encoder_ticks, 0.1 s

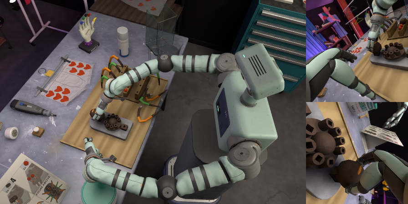R joints 73 29 -68 50 98 -44 -39, 667 -87 1064, 43 -14 -89, 32 95 1, 48, tips 7 6 104, 20 67 105, 5 66 105. L joints 65 31 -34 43 121 -74 -21, 632 127 1127, -5 -40 -92, -62 73 -28, 81, tips 13 10 103, 18 -89 104, 3 -90 105. Torso joints 402. Base. Camera 401 546 2173, -2 -55 -83, -100 -3 5
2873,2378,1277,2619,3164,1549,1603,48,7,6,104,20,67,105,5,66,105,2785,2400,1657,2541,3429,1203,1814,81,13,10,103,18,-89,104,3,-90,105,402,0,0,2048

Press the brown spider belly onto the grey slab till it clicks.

2859,2355,1289,2575,3183,1549,1553,33,15,46,94,18,46,101,5,46,99,2795,2390,1659,2516,3433,1198,1804,81,13,10,103,18,-89,104,3,-89,105,402,0,0,2048
